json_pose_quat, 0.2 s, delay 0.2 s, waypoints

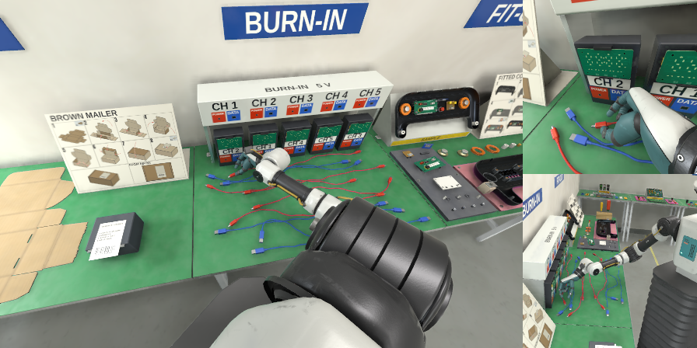R 500 -437 39, 41 49 -77, 77 -64 0, 11, tips 15 28 124, 15 65 125, 7 44 75, -10 40 66, -22 39 60. Base. Head -49 49. Camera 53 -64 688, 42 -49 -76, -75 -66 2
{"arm": {"position": [0.500, -0.437, 0.039], "rotation": [0.145, -0.851, -0.399, -0.309], "gripper": 0.011, "thumb": [0.015, 0.028, 0.124], "index": [0.015, 0.065, 0.125], "middle": [0.007, 0.044, 0.075], "ring": [-0.010, 0.040, 0.066], "little": [-0.022, 0.039, 0.060]}, "base": [0.000, 0.000, 0.000], "head": [-0.851, 0.848]}

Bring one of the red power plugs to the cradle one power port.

{"arm": {"position": [0.505, -0.431, 0.030], "rotation": [0.164, -0.824, -0.454, -0.297], "index": [0.015, 0.066, 0.125], "middle": [0.006, 0.043, 0.073], "little": [-0.022, 0.039, 0.059]}}
